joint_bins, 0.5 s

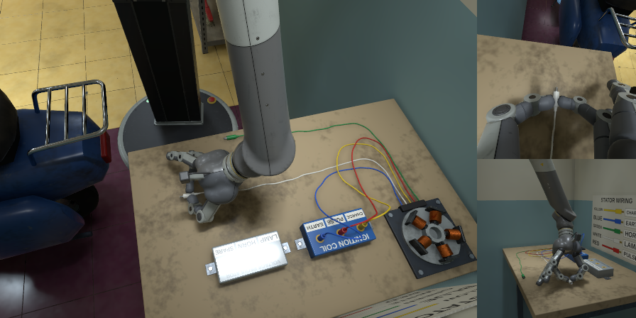R joints -31 68 -3 84 -51 63 -153, 566 130 22, -3 -58 -81, -97 -17 16, 4, tips 0 -15 158, 30 100 174, 0 12 161, -30 107 171. Torso joints 883. Camera 824 208 674, -47 6 -88, 5 100 4

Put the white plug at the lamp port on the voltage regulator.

171 81 158 161 162 78 137 0 128 121 134 128 124 130 128 137 137 128 128 128 128
